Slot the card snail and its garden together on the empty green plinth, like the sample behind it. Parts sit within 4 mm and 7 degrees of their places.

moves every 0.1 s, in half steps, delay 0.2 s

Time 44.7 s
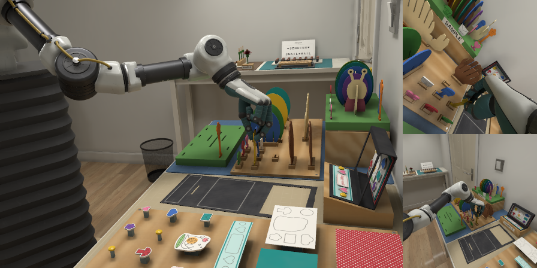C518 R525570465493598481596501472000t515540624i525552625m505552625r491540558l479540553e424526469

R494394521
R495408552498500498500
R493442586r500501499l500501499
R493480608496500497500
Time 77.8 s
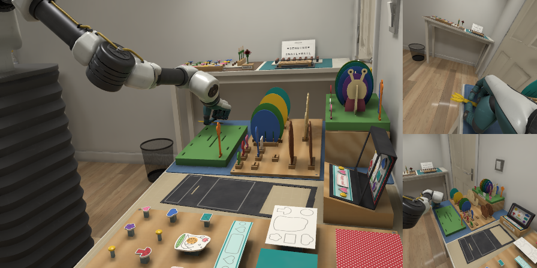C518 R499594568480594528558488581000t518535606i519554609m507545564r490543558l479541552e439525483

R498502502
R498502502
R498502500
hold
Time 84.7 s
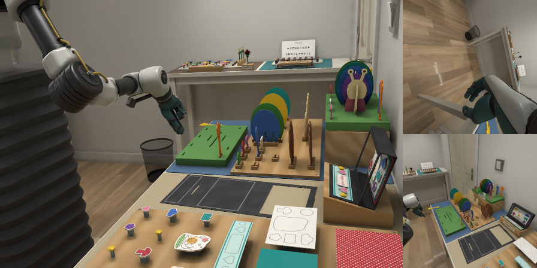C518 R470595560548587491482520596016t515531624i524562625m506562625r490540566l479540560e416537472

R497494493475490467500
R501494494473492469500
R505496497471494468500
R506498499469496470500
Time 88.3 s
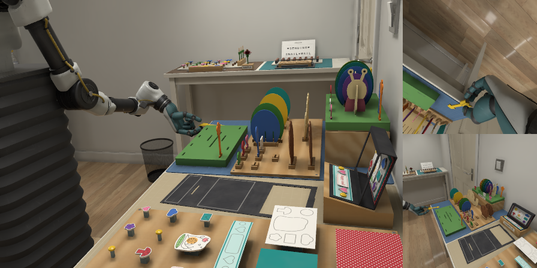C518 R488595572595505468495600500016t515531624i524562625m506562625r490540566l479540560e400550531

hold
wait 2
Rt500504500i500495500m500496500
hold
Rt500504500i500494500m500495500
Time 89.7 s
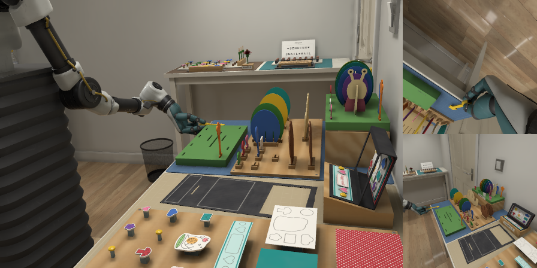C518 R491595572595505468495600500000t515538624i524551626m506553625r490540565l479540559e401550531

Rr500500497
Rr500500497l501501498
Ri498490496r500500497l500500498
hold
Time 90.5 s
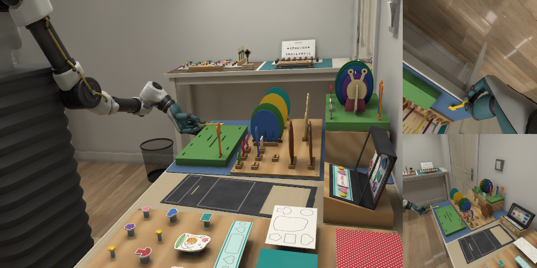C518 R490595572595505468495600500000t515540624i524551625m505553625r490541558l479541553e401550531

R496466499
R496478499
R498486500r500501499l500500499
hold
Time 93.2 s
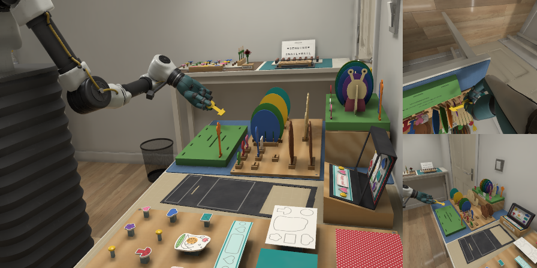C518 R499573552561522424544571556000t515540624i522552626m505553625r490543556l478542551e414548515

R511484484530528489500
R511486484528526489500
R513486486528526489500
R513486486528526489500
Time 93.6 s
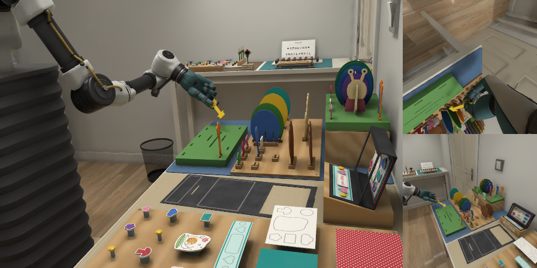C518 R501571549548534419560555559000t515540624i522552626m505553625r490543556l478542551e418546512

R513486486528528489500
R513488486528528489500
R514486488528528489500
R514486490530528489500
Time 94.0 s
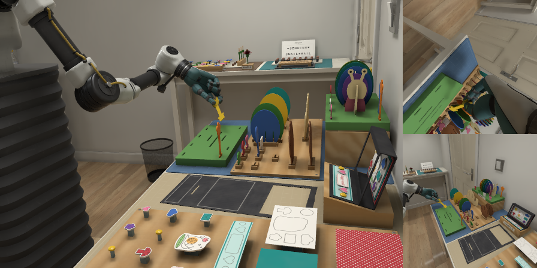C518 R503569546537546419574539555000t515540624i522552626m505553625r490543556l478542551e422544509

R516486491528528489500
R516488491528528489500
R518486491529530487500
R516486491528530489500
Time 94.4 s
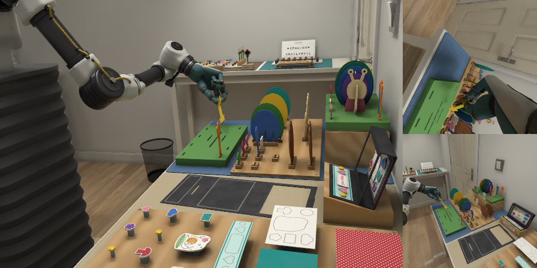C518 R506568544526559424586523546000t515540624i522552626m505553625r490543556l478542551e426542507

R517486493526528488500t502517493i498489495
R517488493528528489500
R517488493526528488500
R518488491528530489500
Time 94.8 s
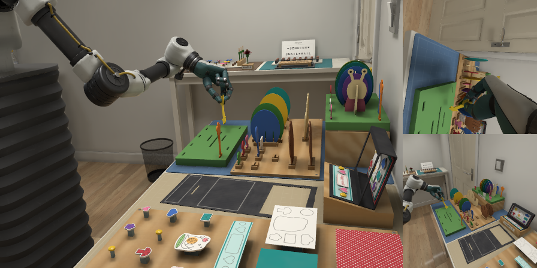C518 R510566542517571432595508531000t514540623i522551626m505553625r490543556l478542551e430539505

R520488491526530488500
R519488493526530488500
R521488494526530488500
R521488494526532488500
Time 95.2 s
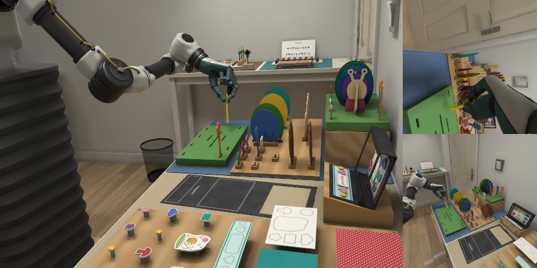C518 R513565541510582443599496512000t514540623i523551625m505553625r490543556l478542551e434536504

R522490492524532490500
R520492491524532490500
R520496491524532490500
R520498491524532492500
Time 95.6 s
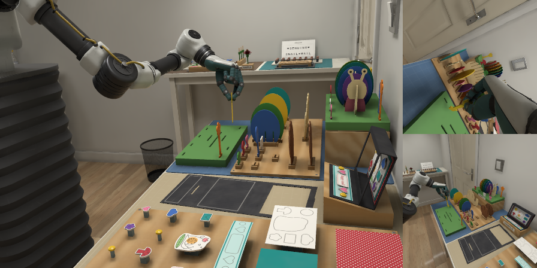C518 R518564540506590457599489490000t514540623i523551625m505553625r490543556l478542551e437533504

R515510495519528495500
R509518494513522498500
R505516497508512499500
R500506498504506501500
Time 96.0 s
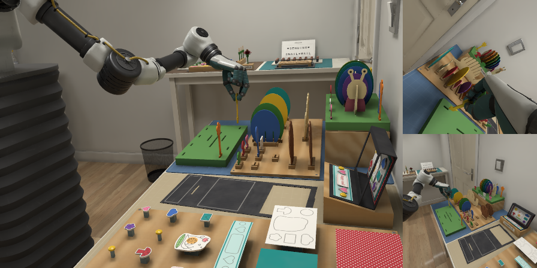C518 R521566539502595469594487468000t514540623i523551625m505553625r490543556l478542551e439532506

hold
hold
hold
hold
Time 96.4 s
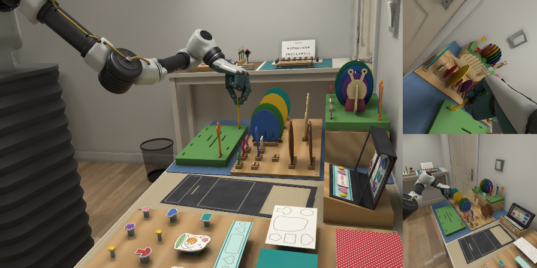C518 R522568539501596471593488464000t514540623i523551625m505553625r490543556l478542551e439532506

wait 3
R498498500502498498500
R498498500505494497500
R498500498507492495500
R498504498505494497500
R498506498
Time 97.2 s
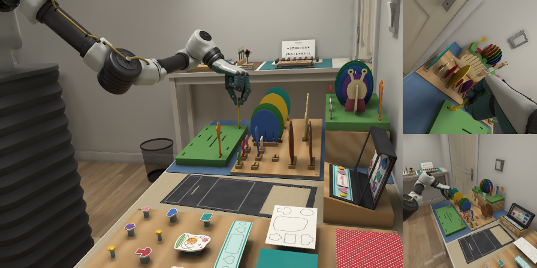C518 R522568539503596474593488466000t514540623i523551625m505553625r490543556l478542551e439531503

R496506497504500499500
R495502495509500497500
R493500493511500496500
R495502493509500497500
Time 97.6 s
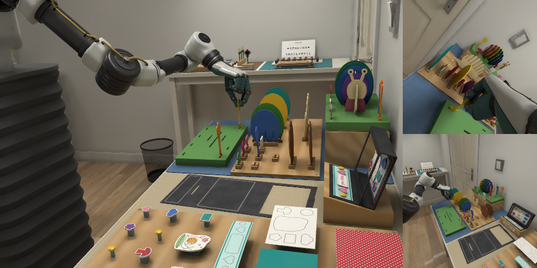C518 R522570538505597477594488467000t514540623i523551625m505553625r490543556l478542551e439531499

R497504495
R498506500502500500500
R498506502
R498508502
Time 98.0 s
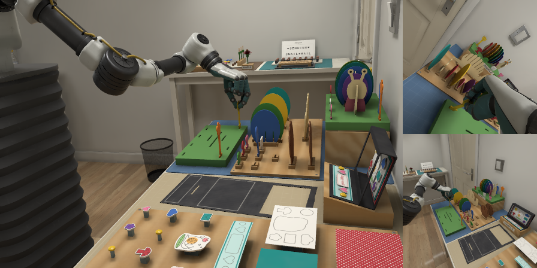C518 R522571537506598481593488467000t514540623i523551625m505553625r490543556l478542551e439530496

R498510500
R498508500
hold
hold
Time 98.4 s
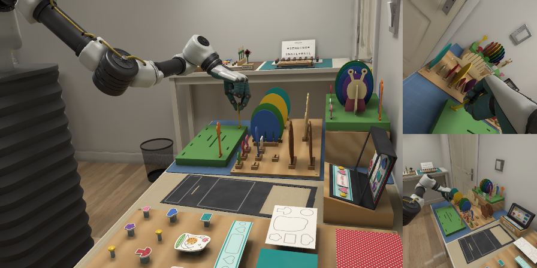C518 R522572537506598481593488467000t514540623i523551625m505553625r490543556l478542551e439531496

hold
hold
hold
R498500502
R498502502
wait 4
R498496500t502516494
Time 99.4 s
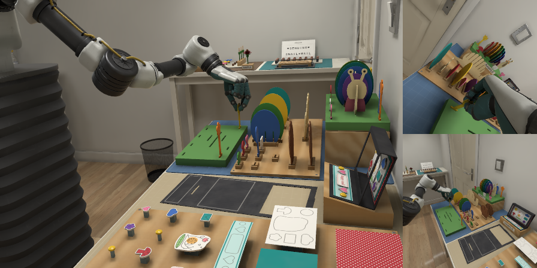C518 R522573537506598481593488467000t514540623i523551625m505553625r490543556l478542551e439531496

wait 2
R498498502
Rt502516494i498490496m500493497
Rt501508497i499495498m500497498
Rt500499500i500501500m500501500
Rt500498500i500502500m500502500
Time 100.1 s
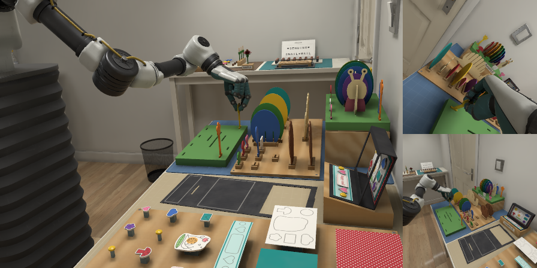C518 R522572537506598481593488466000t514539624i523551625m505553625r490543556l478542551e439531496

Rt500496500i500504500m500504500
Rt501495500i501510500m500506500r500499502l500499502
Ri501507500r500497504l500499503
Rm501503501r500498507l501497504
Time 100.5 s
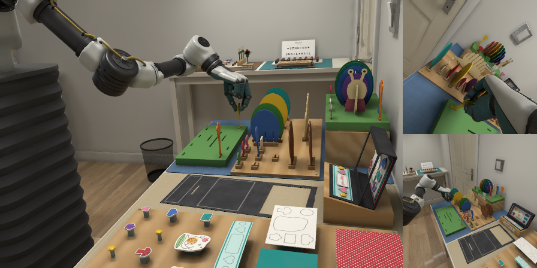C518 R522573537506598481593488466007t514535624i523557625m505557625r490543557l478541551e439531496

Rl501499505
R498482502r500500504
R498462502t500500501l500501503
R498438502r500500502l500500502
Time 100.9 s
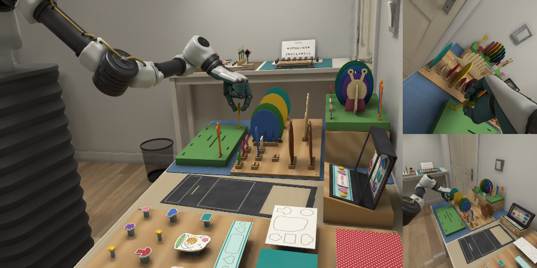C518 R522572537506598481593488466013t515533624i524561625m506560626r490541564l479539557e439531496

R498422502
R498434502
R498462502l501500501
hold
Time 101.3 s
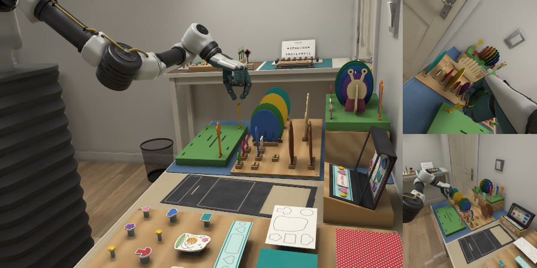C518 R522560538506598481593488467013t515533625i524561625m506560626r490541565l478539559e443526493

hold
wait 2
R498496500 B500500498
B499499489
B497499474
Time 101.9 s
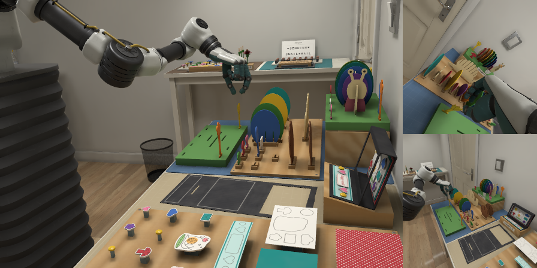C518 R522559538506598481593488466013t515533625i524561625m506560626r490541566l479539560e443525493

B495498457
B494497443
B493497435
B493497432
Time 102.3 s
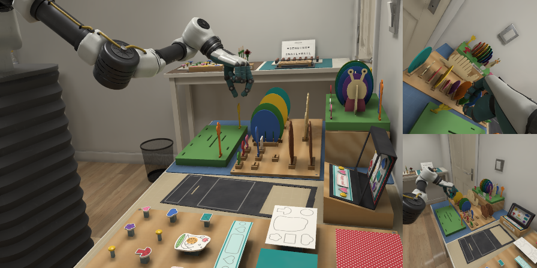C518 R522559520504598480590488458013t515533625i524561625m506560626r490541566l479539560e439525480

B493497435
B494497442
B495498457
B497499474
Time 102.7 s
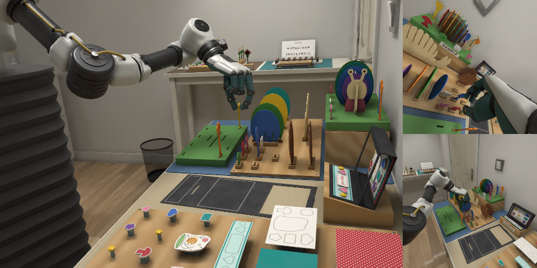C518 R516559482500598480580488442013t515533625i524561625m506560626r490541566l479539560e428525459

hold
hold
hold
hold
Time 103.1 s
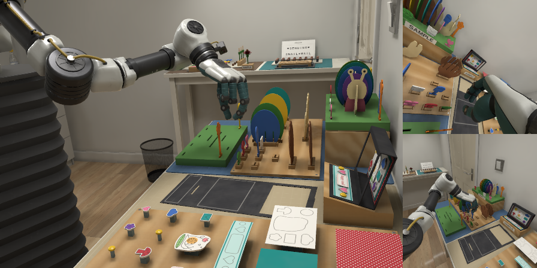C518 R513559470499598481576488437013t515533625i524561625m506560626r490541566l479539560e424525454

hold
hold
R510502510500488502500
R525510519499478504500
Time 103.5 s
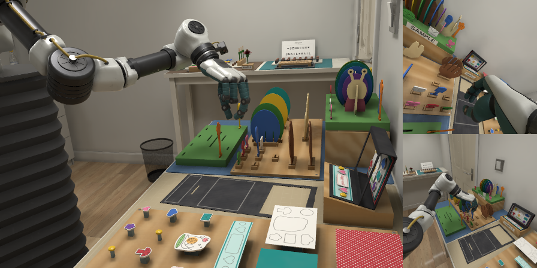C518 R513559470499598480577488437013t515533625i524561625m506560626r490541566l479539560e424525455

R536516527497470504500
R540518527497468504500
R540516527497466504500
R538514527499468504500
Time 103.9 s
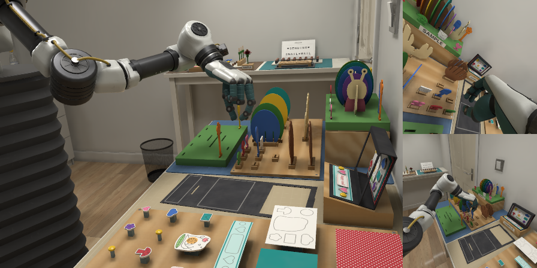C518 R518561474500598479585489449013t515533625i524561625m506560626r490541566l479539560e426527460

R530512524499472504500
R523510518500478502500
R514504511498486500500
R505500505500494500500
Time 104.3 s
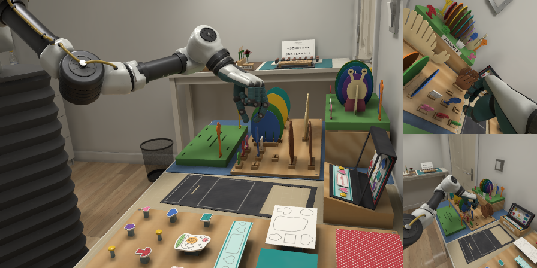C518 R526565478501598479594492467013t515533625i524561625m506560626r490541566l479539560e428528465

R500498502500498500500
hold
hold
hold
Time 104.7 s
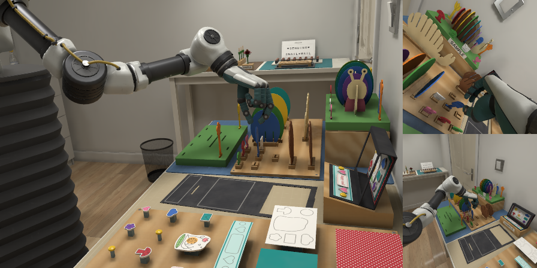C518 R527566479501598478596492471013t515533625i524561625m506560626r490541566l479539560e428528466

R498496502
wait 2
R498512502
R497528504
R497536504
R498530502
R498518502
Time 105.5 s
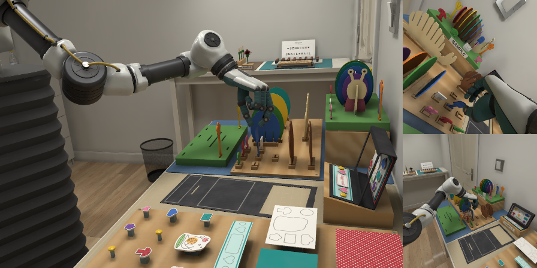C518 R527569479501598478596492471013t515533625i524561625m506560626r490541566l479539560e427530468

hold
hold
hold
hold
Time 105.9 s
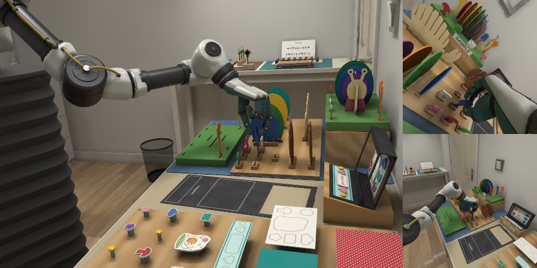C518 R527573480501598478596492471013t515533625i524561625m506560626r490541566l479539560e427530469

hold
R498496498
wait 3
Rt500506500i500495500m500494500
hold
Rt500506500i500494500m500494500
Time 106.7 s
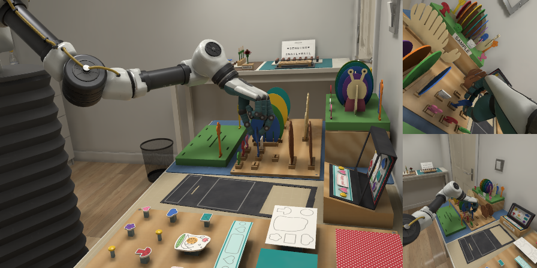C518 R527573479501598478596492471010t515534625i524560626m506559626r490541566l479539560e427530469

Rt500506500i500494500m500494500
Rt500503499i500497499m500499499
Rt501510496i499497498m499496497r500500499l500500499
Rt502518492i498494496m499493495r500500497l500500497
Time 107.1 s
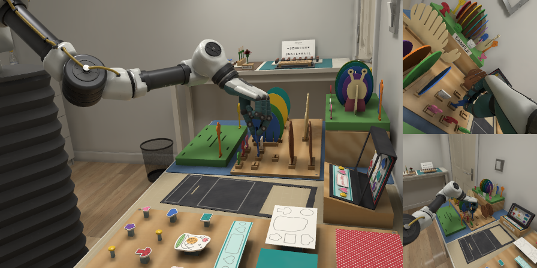C518 R527573479501598478596492471000t515539625i524554626m507553626r490541566l479539560e427530469

Rt503522491i498491496m499490495
Ri498490496r500500497l501500497
Rt502519492r500500497
R496480499m499490495l501501498
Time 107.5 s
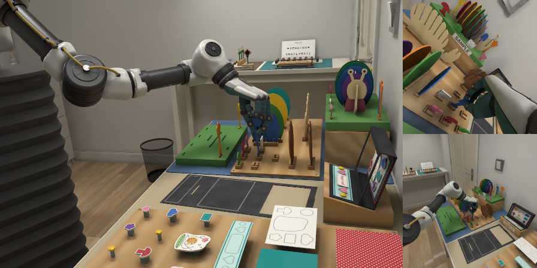C518 R527573479501598478596492471000t515542624i524554625m506554625r490541563l479539556e427530469

R496452499r500500497l500500498
R489422506
R471406523498500502500r500501497l500500498
R448420544496500501500
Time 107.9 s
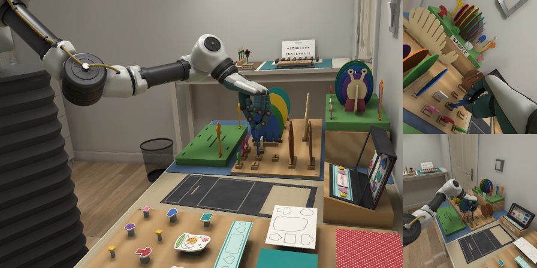C518 R527566479502598478595492471000t515542624i524554625m505554625r490540559l479540554e428528466

R426454564493500503500
R419500569491500505500r499501498l500501499
R430540561
R454558541495500503500
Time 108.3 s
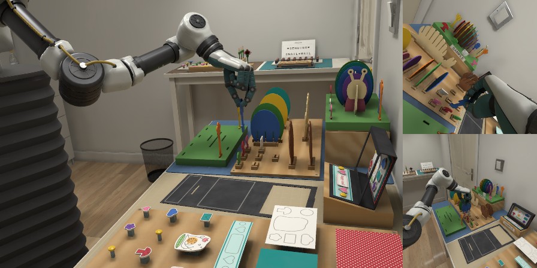C518 R515556489501597474596492472000t515542624i524554625m505554625r490542557l479540552e425531467

R476556520r500501499l500501499
R491540506
R498522502
hold
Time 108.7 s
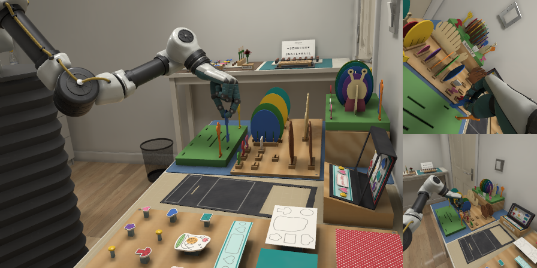C518 R509567495499596472596493472000t515542624i524554625m505553625r490543556l478542551e419538473

R498498502
hold
hold
hold
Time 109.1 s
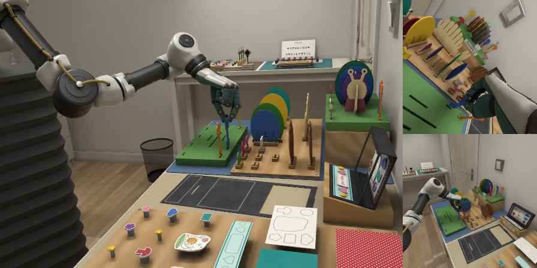C518 R509568495499596472596493472000t515542624i524554625m505553625r490543556l478542551e418538473

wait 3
R498498502500496500500
R497500504498492502500
R497502506498490502500
R497504504500494502500
R498506502
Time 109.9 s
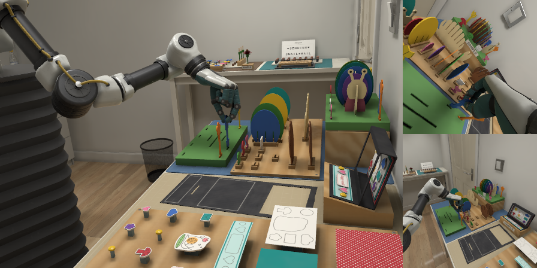C518 R509569495499596472597493476000t515542624i524554625m505553625r490543556l478542551e418539473

R498506500
R498506500
R496504497504500499500
R495502495509500497500
